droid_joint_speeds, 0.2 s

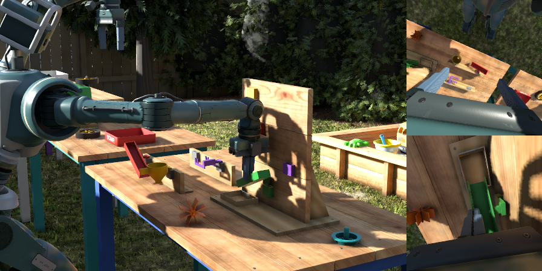R joints 92 60 -95 58 -82 86 -82, 526 -504 120, 3 8 -100, 98 -19 2, 2. L joints 155 3 -115 67 -24 104 -123, 353 -6 498, 0 0 -100, 0 100 0, 110. Torso joints 262. Base. Camera -640 -1830 594, 59 78 -19, 80 -60 -1

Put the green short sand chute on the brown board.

[-0.02, 0.00, 0.00, -0.01, 0.00, -0.02, -0.02, 1.00, 0.00, -0.01, 0.00, -0.01, 0.00, 0.00, 0.00, 0.00, 0.000, 0.000, 0.000, 0.00]
